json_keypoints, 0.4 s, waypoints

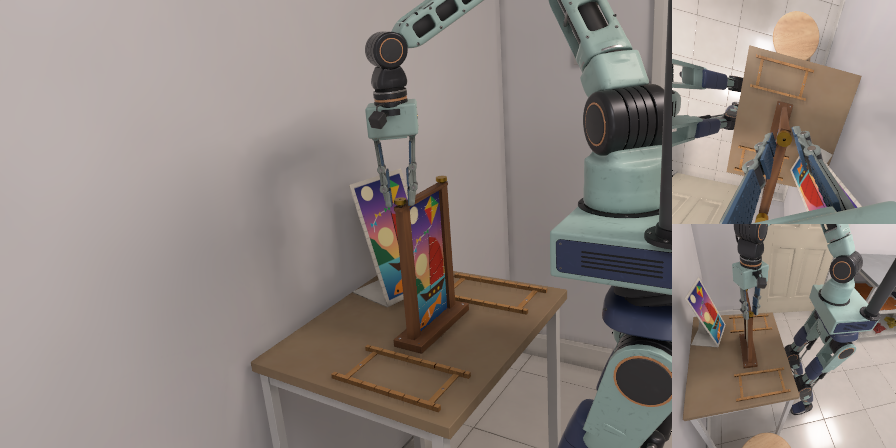R 427 93 341, 0 0 -100, 87 50 0, 31. Base. Camera -257 1105 703, 61 -72 -32, -78 -61 -12
{"arm": {"points": [427.0, 93.5, 460.8, 404.8, 80.4, 340.8, 449.3, 106.0, 340.8]}, "base": [0.0, 0.0, 0.000]}

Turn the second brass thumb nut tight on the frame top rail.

{"arm": {"points": [426.8, 93.4, 459.9, 422.8, 68.1, 339.9, 431.1, 118.7, 339.9]}}
